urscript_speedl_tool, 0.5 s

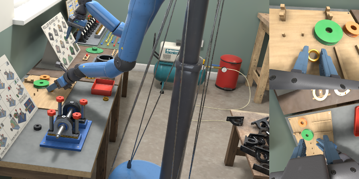R -289 575 1883, -28 96 2, 95 28 -11, 44. L -371 811 1730, -74 62 27, 34 0 94, 28. Base. Camera 832, 4 41 91, 100 -9 0

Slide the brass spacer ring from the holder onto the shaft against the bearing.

speedl(in_tool([0.000, 0.000, 0.000, 0.00, 0.00, 0.00]), a=5) # right
rq_move(136) # right
speedl(in_tool([0.013, -0.164, -0.115, 0.10, -0.36, -0.51]), a=5) # left
rq_move(255) # left
set_base([0.000, 0.000, 0.000])
